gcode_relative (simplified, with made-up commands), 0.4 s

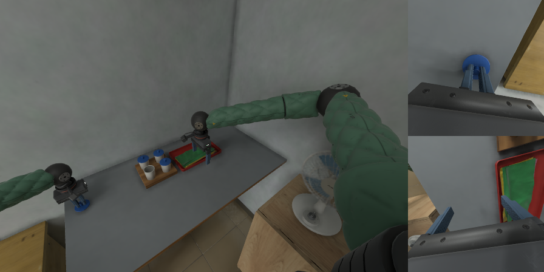R 737 -263 165, 0 0 -100, 97 23 0, 110. L 783 340 24, 0 -1 -100, -24 97 0, 14. Base. Camera 147 -33 743, 75 -31 -58, -38 -92 0

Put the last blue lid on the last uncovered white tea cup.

T2 G91 G1 X0.3 Y-2.2 Z19.3 A0.0 B0.0 C0.0 S9.3
